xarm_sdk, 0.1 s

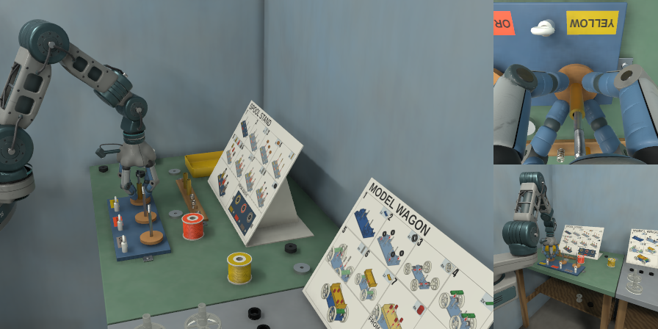R 511 154 852, 1 3 -100, 54 84 3, 29, tips 0 -24 158, 23 0 157, 0 24 158, -24 0 157. Base. Camera 698 -1315 1544, 8 92 -39, 100 -9 0
arm.set_servo_cartesian([511.2, 154.3, 851.9, 178.5, -0.6, 147.0])
arm.set_gripper_position(152)
arm.move_thumb(0.0, -23.8, 157.6)
arm.move_index(23.3, 0.0, 157.4)
arm.move_middle(0.0, 23.9, 157.7)
arm.move_ring(-23.9, 0.0, 156.9)
base.move(0.0, 0.0, 0.0)

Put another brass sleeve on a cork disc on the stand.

arm.set_servo_cartesian([511.3, 154.4, 852.0, 178.5, -0.6, 147.0])
arm.set_gripper_position(174)
arm.move_thumb(0.0, -26.5, 157.7)
arm.move_index(25.6, 0.0, 157.3)
arm.move_middle(0.0, 25.8, 157.6)
arm.move_ring(-25.4, 0.0, 157.8)
